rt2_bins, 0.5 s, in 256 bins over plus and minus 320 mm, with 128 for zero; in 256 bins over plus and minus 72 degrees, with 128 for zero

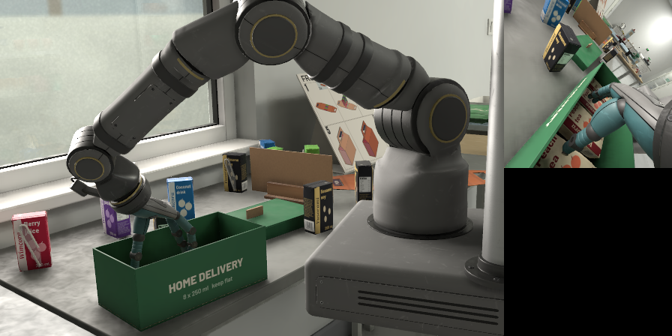R 446 96 61, 0 0 -100, -41 -91 0, 81, tips 13 -11 103, 18 89 104, 3 90 105. Base. Camera -62 855 408, 40 -89 -23, -91 -40 -4

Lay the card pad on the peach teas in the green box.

0 128 128 143 128 128 128 66 128 134 128 128 122 128 128 122 128 128 128 128
